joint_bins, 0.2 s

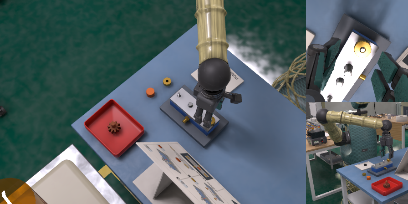R joints 128 20 66 100 -55 -77 122, 670 65 111, -1 0 -100, 81 59 0, 60. Torso joints 433. Camera 999 560 1360, -13 -43 -89, -93 38 -4

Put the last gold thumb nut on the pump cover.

120 143 138 129 118 115 51 136 129
